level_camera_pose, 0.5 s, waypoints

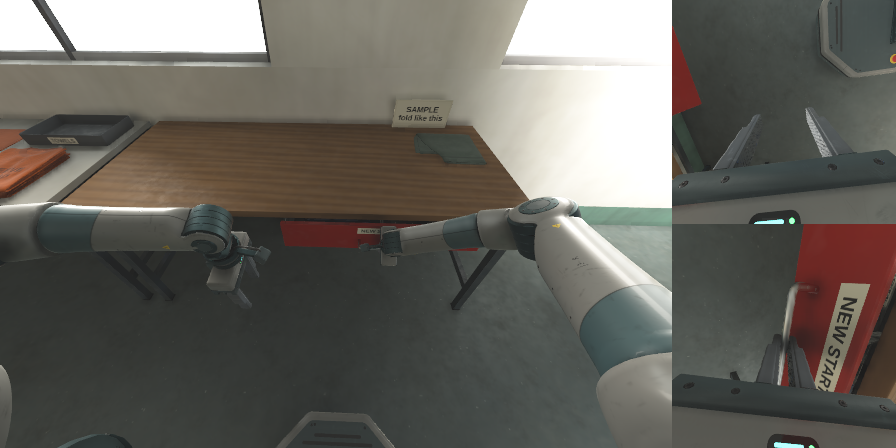R 177 769 604, 2 82 57, 3 -57 82, 12. L -223 581 325, 1 99 10, -4 10 -99, 72. Base. Head 2 46. Camera 1444, 0 72 69, 100 0 0
R544692401502582557503443582012 L444645331501599510496510401072 B500500500 E500500

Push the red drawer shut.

R544692404502582557504442582008 L444645331501599510497510401072 E501500
